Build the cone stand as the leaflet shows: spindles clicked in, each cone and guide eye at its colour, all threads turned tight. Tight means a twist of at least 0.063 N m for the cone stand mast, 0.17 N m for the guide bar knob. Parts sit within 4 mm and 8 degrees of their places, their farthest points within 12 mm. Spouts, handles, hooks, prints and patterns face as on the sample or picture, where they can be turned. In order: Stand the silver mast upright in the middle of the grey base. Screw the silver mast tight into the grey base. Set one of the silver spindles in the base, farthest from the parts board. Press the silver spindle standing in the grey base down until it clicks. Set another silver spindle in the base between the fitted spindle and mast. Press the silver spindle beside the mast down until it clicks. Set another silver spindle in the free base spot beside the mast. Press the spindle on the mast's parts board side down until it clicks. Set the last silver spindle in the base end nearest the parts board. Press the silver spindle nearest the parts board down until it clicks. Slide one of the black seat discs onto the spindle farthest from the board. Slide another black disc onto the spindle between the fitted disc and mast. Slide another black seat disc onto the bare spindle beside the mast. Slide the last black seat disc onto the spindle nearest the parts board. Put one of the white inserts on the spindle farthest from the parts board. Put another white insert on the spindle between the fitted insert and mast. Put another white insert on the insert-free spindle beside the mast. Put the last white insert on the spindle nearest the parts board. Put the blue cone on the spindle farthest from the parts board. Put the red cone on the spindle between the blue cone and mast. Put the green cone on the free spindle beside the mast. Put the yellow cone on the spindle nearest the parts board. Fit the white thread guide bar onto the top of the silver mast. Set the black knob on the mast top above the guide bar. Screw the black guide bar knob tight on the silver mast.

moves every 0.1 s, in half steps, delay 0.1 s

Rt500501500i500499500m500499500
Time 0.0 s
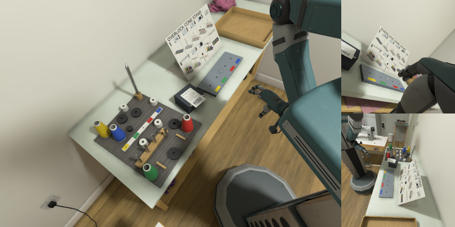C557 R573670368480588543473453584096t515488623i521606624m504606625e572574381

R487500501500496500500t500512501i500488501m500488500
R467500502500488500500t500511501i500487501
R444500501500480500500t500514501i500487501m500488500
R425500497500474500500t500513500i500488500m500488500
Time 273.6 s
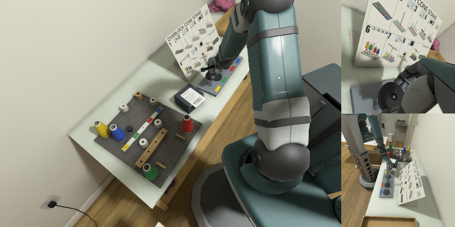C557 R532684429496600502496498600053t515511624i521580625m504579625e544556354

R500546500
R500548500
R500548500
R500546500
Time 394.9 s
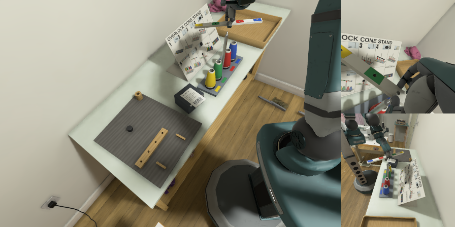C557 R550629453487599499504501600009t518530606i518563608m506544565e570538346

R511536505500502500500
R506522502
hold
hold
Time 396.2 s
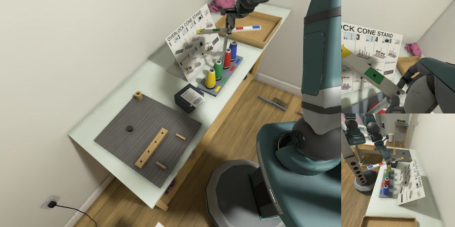C557 R552639456487599500505501600009t518530606i518563608m506544565e570542351

R500508500
R500510500
R500510500
hold
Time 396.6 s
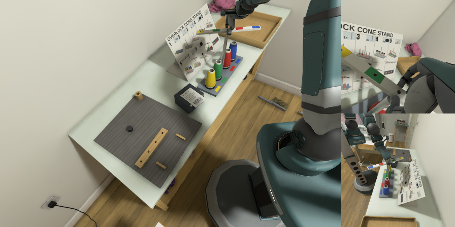C557 R551640456487599500505501600009t518530606i518564608m506544565e570543352

R500508500
Rt500501500i500495498m500501500
hold
R501506498
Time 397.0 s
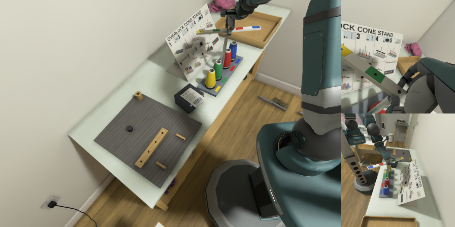C557 R551641456487599500505501600009t518530606i518563608m506544565e570543352

R501498498
R501492498
R500488500
R500486500501498498500
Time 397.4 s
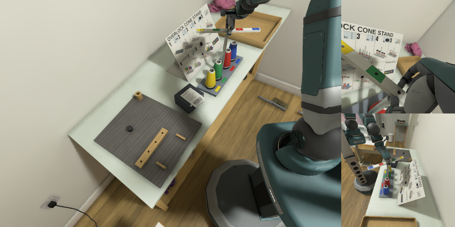C557 R551640455487599500505501600009t518529607i518563607m506545565e570543352

R500490500499496498500
R500494500497496497500
hold
hold
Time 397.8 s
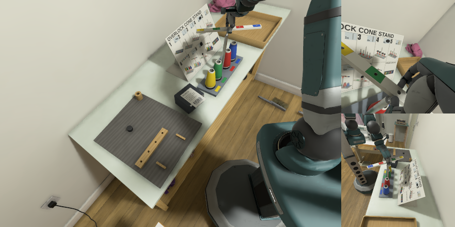C557 R552638455489599498503502600010t518529607i518563607m506545565e570542351

R498504499
R497510497502498501500
R499510498
R500506500502500501500
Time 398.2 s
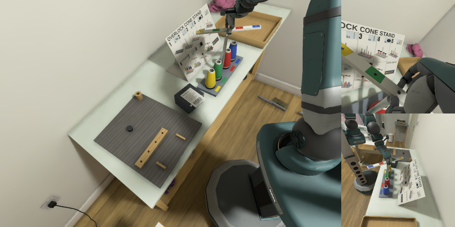C557 R551640455489599498502502600010t518529607i518563607m506545565e570543351

R500506500
R500506500
R500506500
R500504500
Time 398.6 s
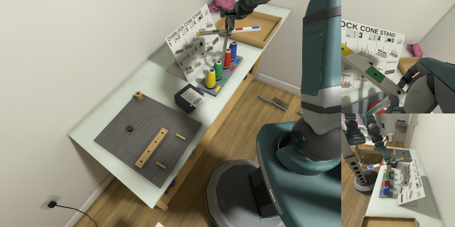C557 R551641455489599499502501600010t518529607i518563607m506545565e570543352

hold
hold
R500508500502498499500
R500514500504498499500
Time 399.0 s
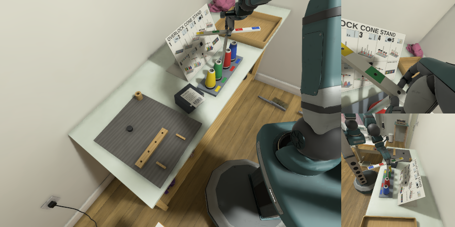C557 R551641455489599499502501600010t518529607i518563607m506545565e570543352

R501516498504500501500
R501516498504500501500i501497499
R500510500t500501500i500499500
Rt500499500i500501500
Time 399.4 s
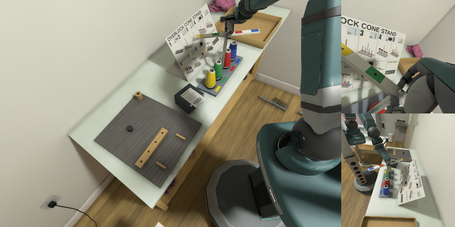C557 R551645455489599502502498600010t518529607i518563608m506545565e570544353

Rt500496500i500503500
Rt499494501i499505500
Rt499492501i499509500m500499504
Rt499496499i499506500m500500506
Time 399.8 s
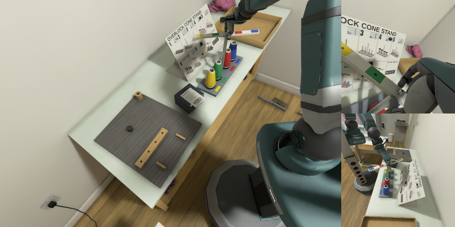C557 R551645455489599502502498600016t517524608i517567608m506545565e570544353

Rm500500506
Rm500500505
Rm500499504
hold
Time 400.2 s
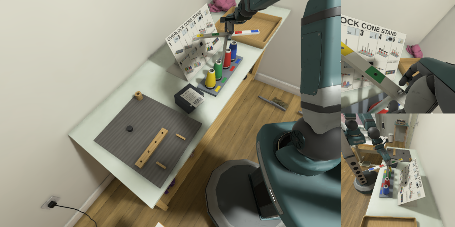C557 R551645455489599502502498600022t517521607i517572608m506544571e570544353

hold
R500488500
R500474500
R500466500
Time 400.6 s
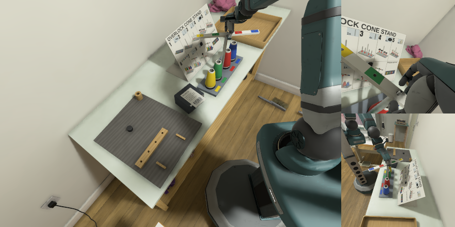C557 R551644455489599502502498600021t517521607i517572608m506543574e570544353

R500466500
R500478500
R500492500
hold
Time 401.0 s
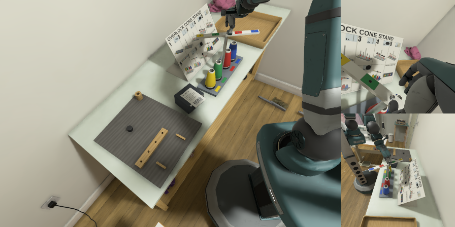C557 R551638455489599502502498600021t517521607i517572608m506543574e570542350

hold
Rt500500501i500501502m500500501
Rt501495508i499508510m499501511
Rt501484516i501521517m498510532
Rt501473516i503527514m498538547
Rt498472508i504521506m499560538
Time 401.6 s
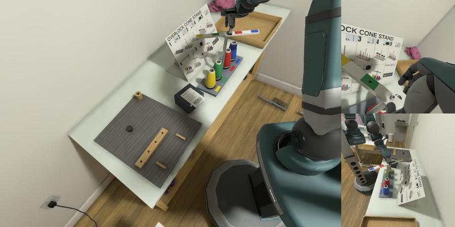C557 R551638455489599502502498600032t518516615i516582619m506544587e570541350

Rt499483501i504509500m500545519
Rt498492498i503505499m500527502
Rm500512499
hold
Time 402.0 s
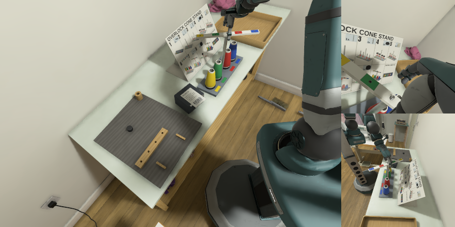C557 R551638455489599502502498600096t516489624i521603625m504598626e570541350

R500498500t499506501i500496501m500497500
R500486500t499508502i500498500m500497500
R500468500t500505501i500497501
R504454501502498499500t500504501i500497501m500499500
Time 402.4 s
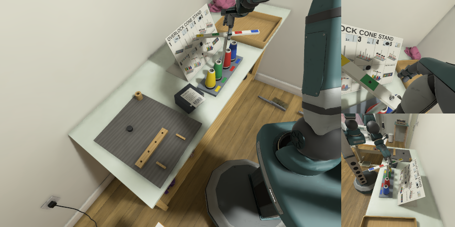C557 R551637455489599502502498600094t515493624i521602625m504602625e570541350

R510446503505498497500t500507501i500494501m500498500
R515454506509496496500t500501500i500499500m500499500
R520470510512496495500t500498499i500500499m500498500
R526490513512494493500t500496499m500499500
